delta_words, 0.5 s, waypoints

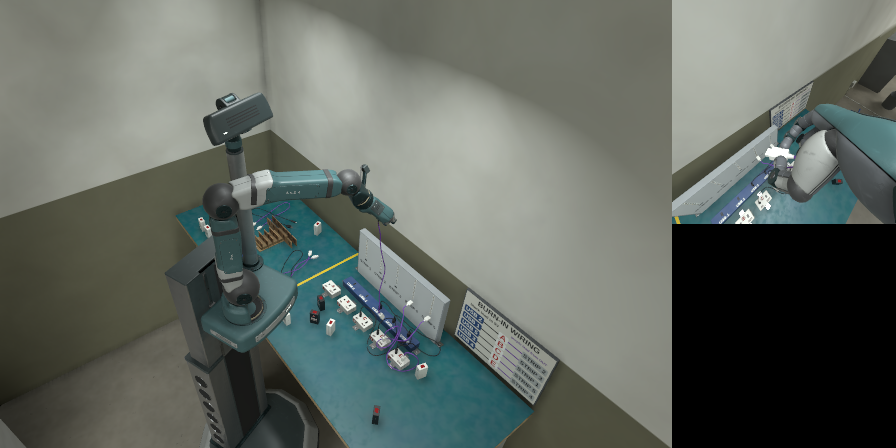R 156 980 1186, 4 82 57, 84 27 -46, 4, tips 18 33 107, 20 59 109, 6 45 63. Base. Camera 1617, 1 65 76, 100 -1 0

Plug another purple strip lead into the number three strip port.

R right 0 close 4t502512494i502485490m500501499 B500500500
